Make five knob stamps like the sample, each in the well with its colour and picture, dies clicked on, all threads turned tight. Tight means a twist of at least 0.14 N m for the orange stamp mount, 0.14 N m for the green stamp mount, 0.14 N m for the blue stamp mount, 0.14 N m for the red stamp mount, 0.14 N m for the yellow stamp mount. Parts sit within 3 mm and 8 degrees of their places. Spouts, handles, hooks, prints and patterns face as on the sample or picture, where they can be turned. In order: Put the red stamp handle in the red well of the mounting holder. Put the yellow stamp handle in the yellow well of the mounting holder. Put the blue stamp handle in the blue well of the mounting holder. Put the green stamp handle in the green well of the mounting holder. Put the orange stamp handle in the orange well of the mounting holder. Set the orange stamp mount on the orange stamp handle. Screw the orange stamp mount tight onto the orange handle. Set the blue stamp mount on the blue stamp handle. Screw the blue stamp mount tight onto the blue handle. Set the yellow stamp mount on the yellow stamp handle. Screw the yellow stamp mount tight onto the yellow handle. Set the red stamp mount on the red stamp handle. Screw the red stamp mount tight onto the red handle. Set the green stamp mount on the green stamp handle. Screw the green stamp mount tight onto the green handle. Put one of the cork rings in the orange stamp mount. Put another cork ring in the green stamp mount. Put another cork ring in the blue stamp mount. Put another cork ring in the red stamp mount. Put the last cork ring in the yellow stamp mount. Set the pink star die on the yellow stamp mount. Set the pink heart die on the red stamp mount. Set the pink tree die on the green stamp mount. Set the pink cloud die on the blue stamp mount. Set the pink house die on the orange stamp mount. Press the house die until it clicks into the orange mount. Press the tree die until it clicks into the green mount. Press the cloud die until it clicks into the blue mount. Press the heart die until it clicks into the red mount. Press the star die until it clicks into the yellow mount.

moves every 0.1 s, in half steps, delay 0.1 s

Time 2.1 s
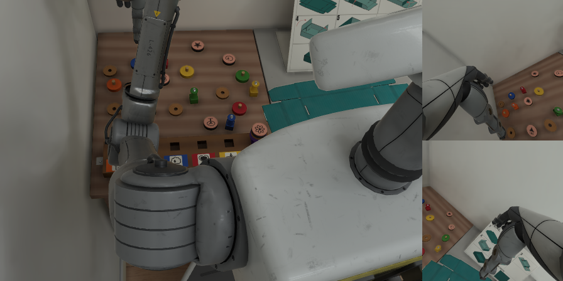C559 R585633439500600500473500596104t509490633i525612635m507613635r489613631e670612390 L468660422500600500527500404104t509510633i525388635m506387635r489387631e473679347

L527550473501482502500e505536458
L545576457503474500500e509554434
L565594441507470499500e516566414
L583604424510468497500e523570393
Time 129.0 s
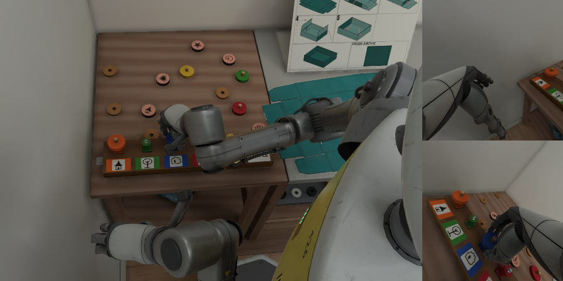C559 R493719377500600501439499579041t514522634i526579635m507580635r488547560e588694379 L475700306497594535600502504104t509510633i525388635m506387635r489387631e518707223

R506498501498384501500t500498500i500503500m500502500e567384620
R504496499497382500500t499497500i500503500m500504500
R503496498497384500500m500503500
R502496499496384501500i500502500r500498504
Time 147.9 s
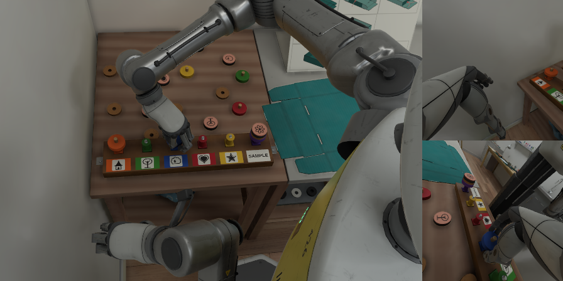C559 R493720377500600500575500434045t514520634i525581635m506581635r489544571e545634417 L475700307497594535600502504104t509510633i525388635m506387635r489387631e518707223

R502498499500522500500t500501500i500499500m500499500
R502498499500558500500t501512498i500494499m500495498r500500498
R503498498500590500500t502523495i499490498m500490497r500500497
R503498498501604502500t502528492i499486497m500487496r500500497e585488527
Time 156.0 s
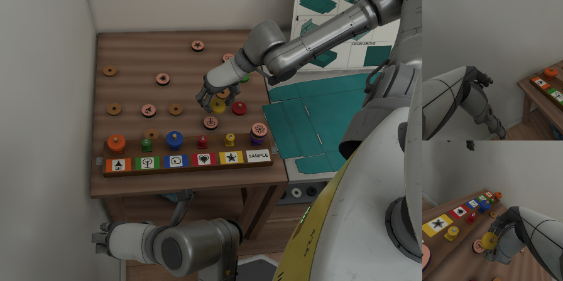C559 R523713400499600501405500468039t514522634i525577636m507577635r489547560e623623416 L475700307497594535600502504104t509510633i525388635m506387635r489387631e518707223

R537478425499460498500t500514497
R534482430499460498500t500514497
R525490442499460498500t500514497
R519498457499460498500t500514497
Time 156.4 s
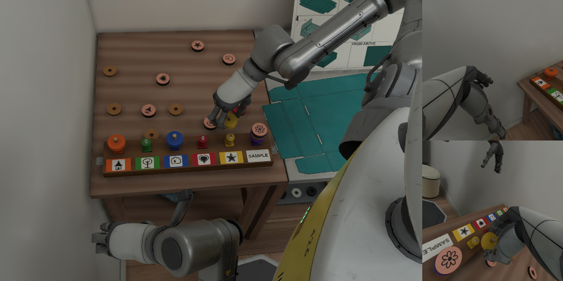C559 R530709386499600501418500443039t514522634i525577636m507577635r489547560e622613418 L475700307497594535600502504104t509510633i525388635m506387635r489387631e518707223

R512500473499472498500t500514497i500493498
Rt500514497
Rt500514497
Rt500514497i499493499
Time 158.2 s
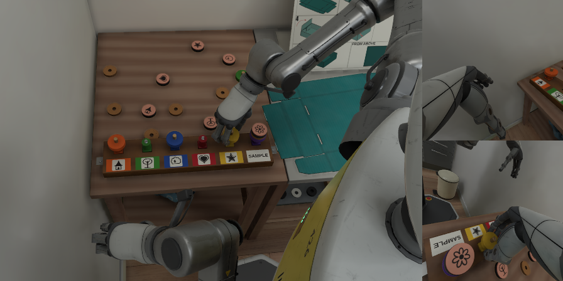C559 R531718382501600501426501432038t514522634i526576635m507577635r489547560e620621418 L475700307497594535600502504104t509510633i525388635m506387635r489387631e518707223

R503504495500584503500t501521495e601606428
R503502495501594502500t501521495i499490498
R503502498501600502500t501522495
R502502499501602502500t501521495
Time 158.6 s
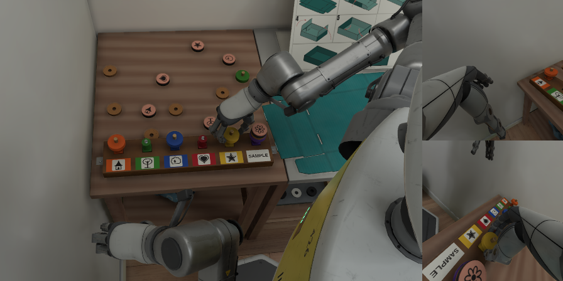C559 R531719381501600499403501476038t514522634i526576635m507577635r489547560e634637407 L475700307497594535600502504104t509510633i525388635m506387635r489387631e518707223

R502500499501602502500t501521495
R502500499503600500500t501521495
R502502499503600500500t501521495
R500502497502600499500t501521496
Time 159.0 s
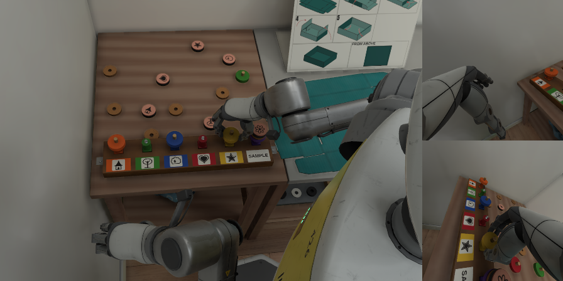C559 R531719381499600499415500552038t514523634i526576635m507577635r489547560e640678371 L475700307497594535600502504104t509510633i525388635m506387635r489387631e518707223

R500500497502600499500t501521496
R500500497502598499500t501520496e392598392
R500502497500582497500t501521495
R500502497500556497500t501521495
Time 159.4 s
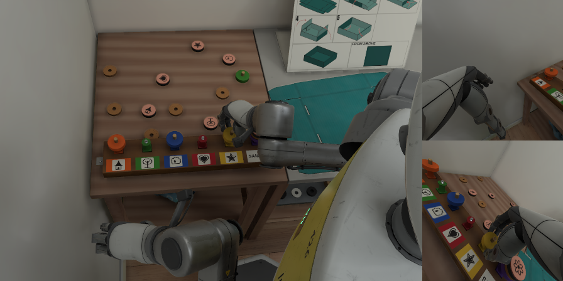C559 R531719381498600499468500595038t514523634i526576635m507578635r489547560e621698349 L475700307497594535600502504104t509510633i525388635m506387635r489387631e518707223

R502500496500530497500t501521495
R503500498502512499500t501520495
Rt501520495
Rt501520495
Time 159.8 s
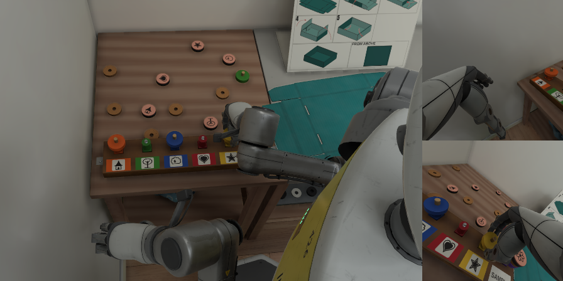C559 R531719381499600500486500599038t514523634i526576635m507578635r489547560e616701345 L475700307497594535600502504104t509510633i525388635m506387635r489387631e518707223

Rt501519496
Rt500509498i499495499m500495498
R500500497500496500500t500499500i500500501m500499500
R502500499500466500500i500501500m500501500
R502500499500426500500e590440579
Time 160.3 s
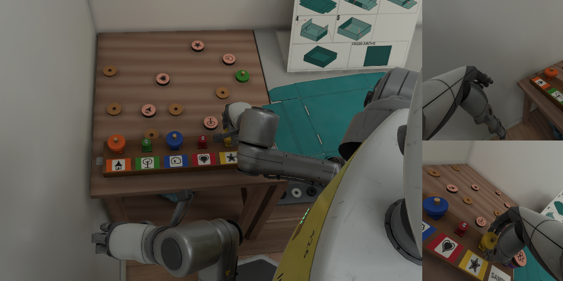C559 R531719381499600500483500599040t514521634i526577636m507578635r489547560e619699347 L475700307497594535600502504104t509510633i525388635m506387635r489387631e518707223

R504500499500396500500t500500499i500501499m500501500
R504498499500386500500t500499500i500501500m500502500
R503498498498384501500t499496500i500505500m500505500e591352647
R502496496498384501500m500504500
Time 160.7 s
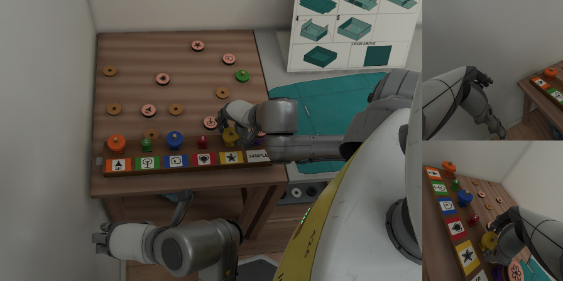C559 R531719381501600501422500563043t514520634i526579635m507580635r489547560e640676373 L476700307497594535600502504104t509510633i525388635m506387635r489387631e518707223

R500496497497386502500t500498500i500503500m500502500
R500496497497386502500r500498504
R500494497497392502500r500497507
R501494502498404501500t500501500i499500500r500497507
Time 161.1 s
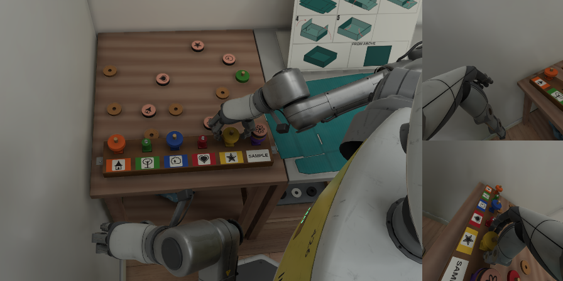C559 R531720381501600501400501497049t513518634i526583635m507584635r489546561e640650397 L475700307497594535600502504104t509510633i525388635m506387635r489387631e518707223

R501494504497414500500r500499506e403370590
R502494506497418500500r500500504
R502494503497416500500r500500503
R501494502500414500500
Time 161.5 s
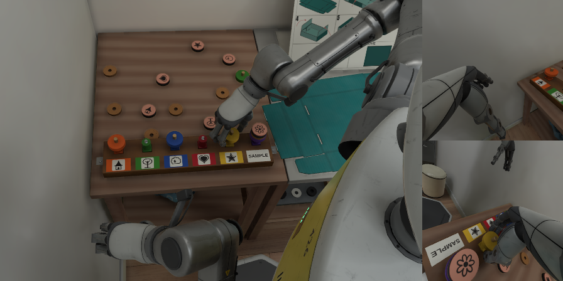C559 R532720382500600501427501432049t513518634i526583635m507583635r489544570e617620419 L475700307497594535600502504104t509510633i525388635m506387635r489387631e518707223

R499494496499402498500
R499494496498390497500
R498494497498384497500
R498494497499384498500
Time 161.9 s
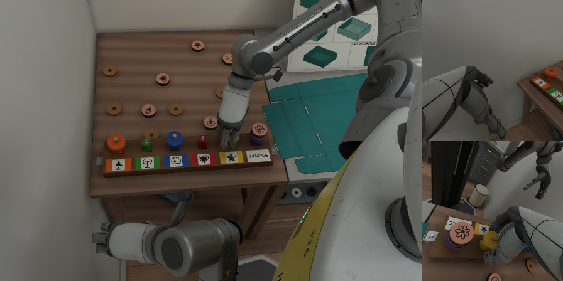C559 R532719382500600501479501402048t513518634i525583635m507583635r489543571e606622423 L475700307497594535600502504104t509510633i525388635m506387635r489387631e518707223

R498496497499384498500
R498496497500386497500
R498496497502384499500
R498496497502398499500e416518497
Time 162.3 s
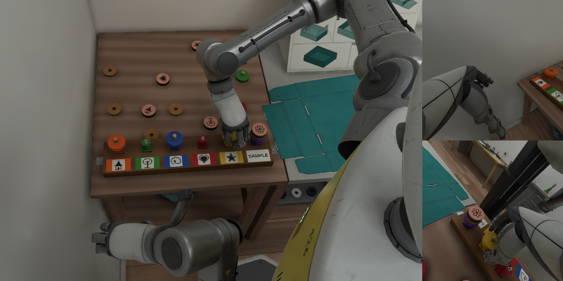C559 R531719382499600500565500424048t513518634i525583635m507583635r489543571e584634424 L475700307497594535600502504104t509510633i525388635m506387635r489387631e518707223

R498496497503438498500
hold
hold
R502498499
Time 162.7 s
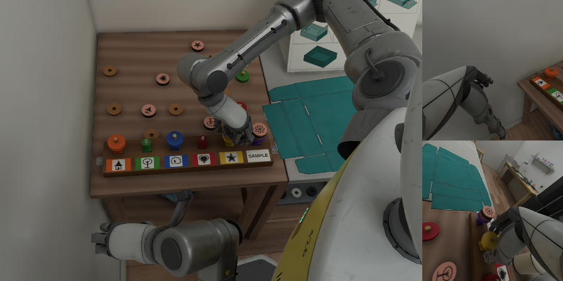C559 R531719382500600500588500453048t513519634i525583635m507583635r489543571e578634424 L475700307497594535600502504104t509510633i525388635m506387635r489387631e518707223

Rt500502500i500498500m500497500
R500498497500504500500t501505500i500495500m500495500
R500498497500506500500i500495500m500495500
R502498499500508500500t501504500i500495500m500495500
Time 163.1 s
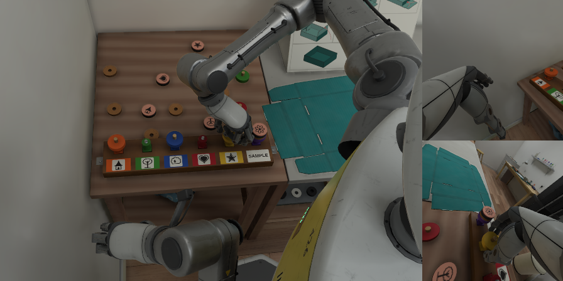C559 R531719382500600500588500452044t514520634i525581635m507581635r489543571e578634424 L475700307497594535600502504104t509510633i525388635m506387635r489387631e518707223

R502498499500520500500t500504499i500498499m500498499
R502500499500556500500t501512498i499495499m499495498r500500497
R503500498500590500500t501520496i499492498m499491497
R502498499501606502500t501520495i499490498m499490497r500500497
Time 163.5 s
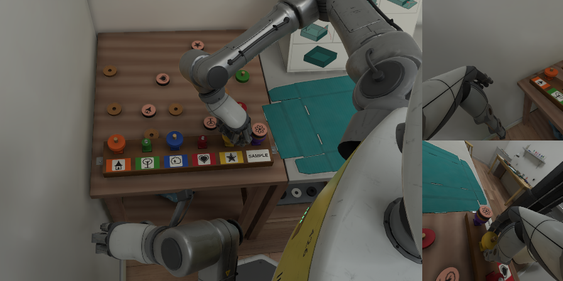C559 R531719382501600501571500430039t514523634i526578635m507579635r489543570e585632424 L475700307497594535600502504104t509510633i525388635m506387635r489387631e518707223

R503496498500610503500t501520495i499489498m500489497r500500497
R503498498500612503500t501520495r500500497e583456496
R502498499500612503500t501519496i498488498r500500497
R502498499500610503500t501520495i498489498r500501497
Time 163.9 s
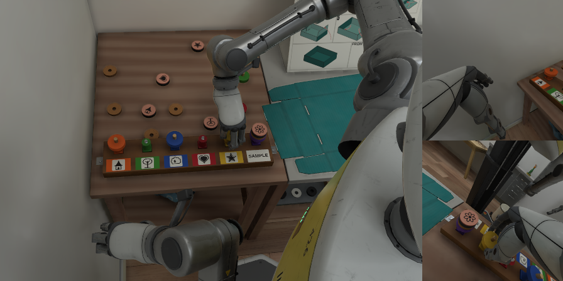C559 R532719382501600501511501401037t514524634i526578635m506578635r489544566e598626424 L475700307497594535600502504104t509510633i525388635m506387635r489387631e518707223

R502498499501606502500t501520495r500501497
R502498499501598502500t501520495r500501497
R503498498500588503500t501520495e575508472
R503498495500584503500t501520495r500501498
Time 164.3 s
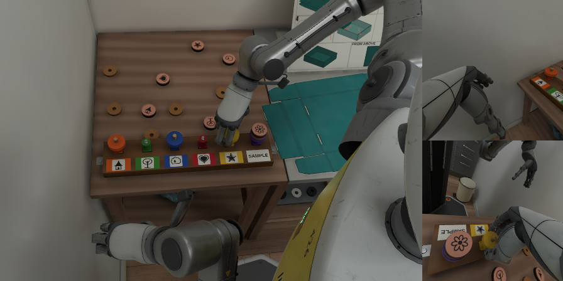C559 R531719382502600500434501425037t514524634i526578635m507578635r489545562e616619419 L475700306497594535600502504104t509510633i525388635m506387635r489387631e518707223

R502498493500584503500t500520495e606588437
R499498493502588503500t500520495r500502499
R502498496502598503500t500520495
R500498497504608502500t500520495
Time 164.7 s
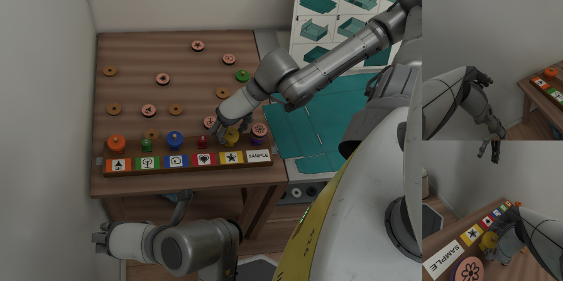C559 R531719381501600499406501467037t514524634i526577635m507578635r489546560e632634409 L475700307497594535600502504104t509510633i525388635m506387635r489387631e518707223

R500498500504612502500t500520495
R500498500504612502500t500520495
R502498499503612500500t500520495e462664342
R500498497502612499500t500520495
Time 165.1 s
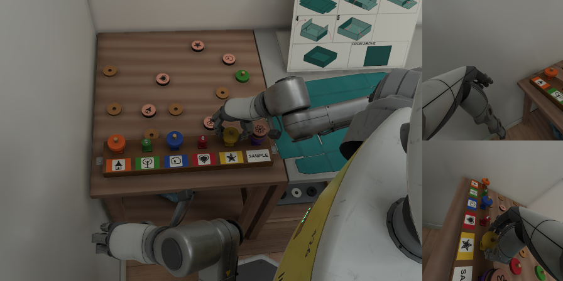C559 R531719381499600499409500542037t514524634i526577635m507578635r489547560e642670378 L475700307497594535600502504104t509510633i525388635m506387635r489387631e518707223

R498498497502612499500t500520495
R499498496503606498500t500520495e380604381
R501498494503580498500t500520495
R499498496503548498500t500520495
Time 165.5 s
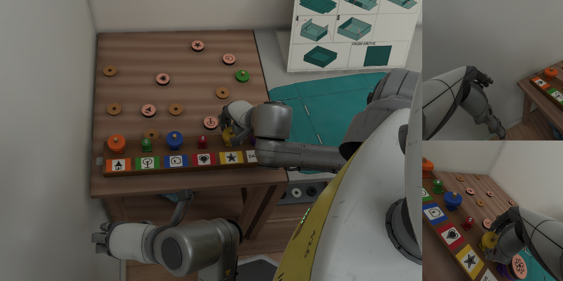C559 R531719382499600499465500594037t514524634i526577635m507578635r489547560e624696350 L475700307497594535600502504104t509510633i525388635m506387635r489387631e518707223

R500498497500522497500t500520495
Rt499520495
Rt499520495
Rt499520495
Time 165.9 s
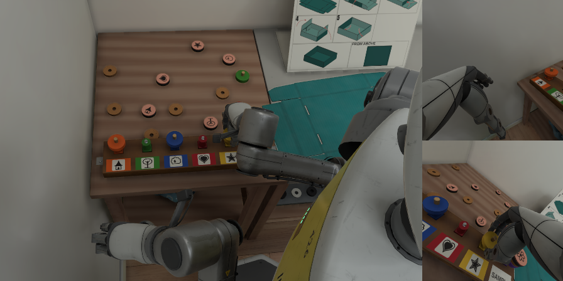C559 R531719381500600500486500599037t514524634i526577635m507578635r489547560e616701344 L475700307497594535600502504104t509510633i525388635m506387635r489387631e518707223

Rt499515497i499492498m500492498
R500498497500498500500t500505499i500497499m500497499
R502498499500488500500t500499500i500501500m500501500
R502498499500450500500e564464552
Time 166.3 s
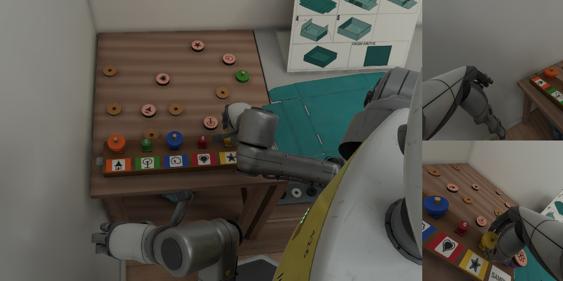C559 R531719381500600500483500599040t514523634i526578635m507579635r489547560e617700345 L475700307497594535600502504104t509510633i525388635m506387635r489387631e518707223

R502498499500412500500i500501500m500501500
R504498499500390500500t500499500i500501500m500501500e620392627
R504498499500386503500t500498500i500503500m500503500
R503498498498386501500t499497500i500504500m500503500
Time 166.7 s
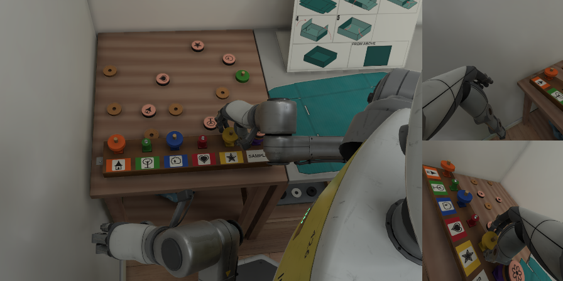C559 R531719381501600501424500565043t514521634i526580635m506581635r489547560e637681368 L476700307497594535600502504104t509510633i525388635m506387635r489387631e518707223

R502496496497386502500m500502500e544326662
R500496497497384502500r500498504
R500496497497386502500r500499505
R500494500498398501500r500499506
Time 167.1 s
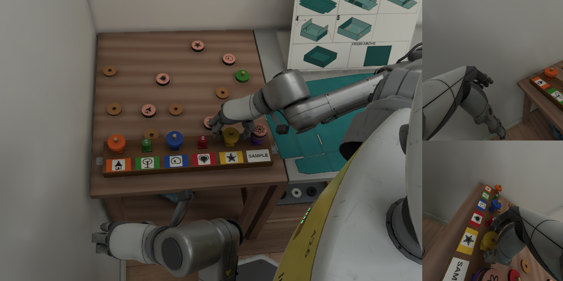C559 R531720381501600501401501488048t513519634i526583635m506583635r489545564e638646401 L475700307497594535600502504104t509510633i525388635m506387635r489387631e518707223

R502494503497410500500r500499506e407352604
R504496505497416500500r500499505e398384578
R501496504497418500500r500498504
R501494504500418500500r500499502
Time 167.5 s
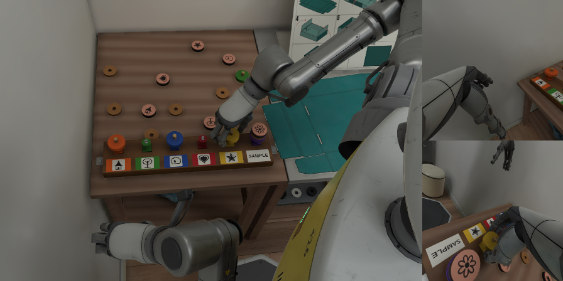C559 R532720382501600501426501433048t513519634i526583635m506583635r489544570e619622418 L475700307497594535600502504104t509510633i525388635m506387635r489387631e518707223

R500494500499408498500e425494528
R500494497499396498500
R498494494496388498500
R498494497498384497500
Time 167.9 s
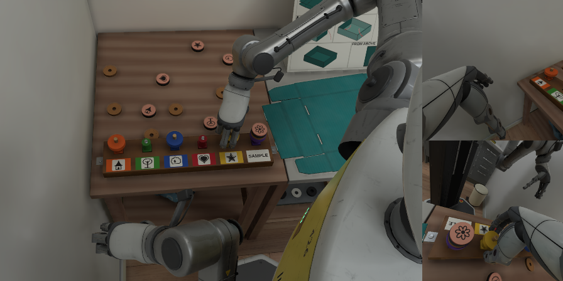C559 R532719382499600501487501401048t513519634i526583635m506583635r489543571e605624423 L475700307497594535600502504104t509510633i525388635m506387635r489387631e518707223

R496496498500384497500
R496498498500384497500
R498498497500384497500e403538500
R498496497502386499500e405522499
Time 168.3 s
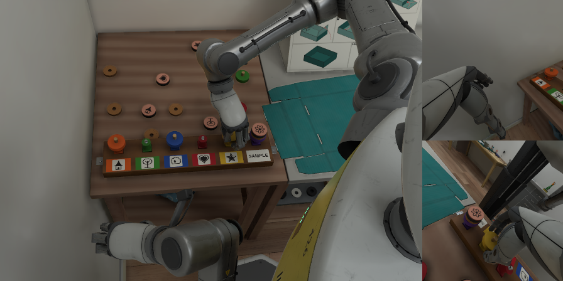C559 R532719382499600500555500417048t513519634i526583635m506583635r489543571e591632424 L475700307497594535600502504104t509510633i525388635m506387635r489387631e518707223

R497496500502414499500
R499496498503458498500
R500498497502488499500
hold
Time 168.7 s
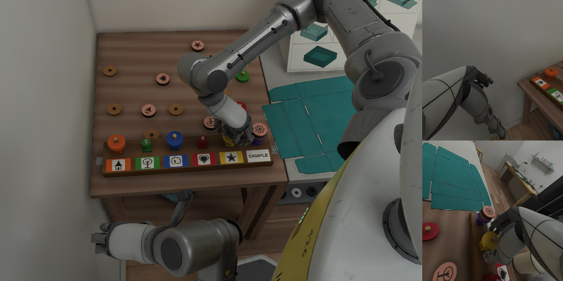C559 R531719382500600500588500453048t513519634i526583635m506583635r489543571e578635423 L475700307497594535600502504104t509510633i525388635m506387635r489387631e518707223

hold
hold
R500498497502502499500t501504500i500496500m500496500
R502498499502506499500t501505500i500495500m500495500
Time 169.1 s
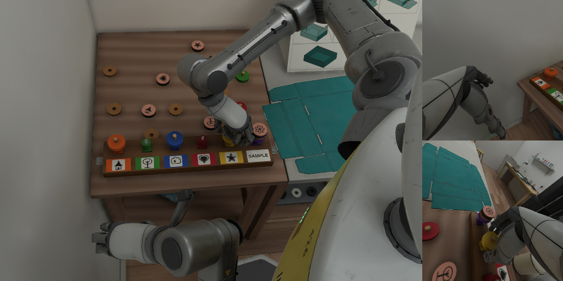C559 R531719382500600500588500452047t513519634i526583635m506582635r489543571e578635423 L475700307497594535600502504104t509510633i525388635m506387635r489387631e518707223

R502498499500508500500i500495500m500495500
R502498499500514500500t501504500i500495500m500496500
R500498497501548502500t500506499i499497500m500497499
R500498497501586502500t501515497i499494499m500494498r500500497e555474505
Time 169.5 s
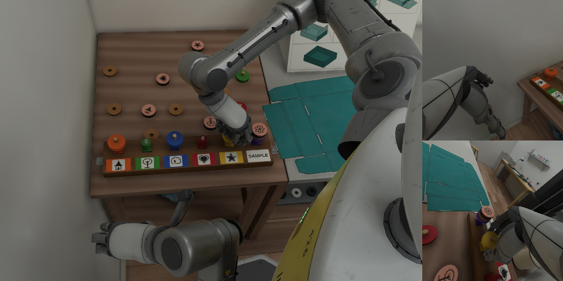C559 R531719382501600501579500439040t514522634i526578636m506578636r489543571e581634424 L475700307497594535600502504104t509510633i525388635m506387635r489387631e518707223

R503498500498606501500t502522495i498491498m500491497
R503498500498610501500t501521495i499491498r500500497
R503498498500610503500t501521495i499489498m500488497r500500497
R502498496501610502500t501521495r500500497
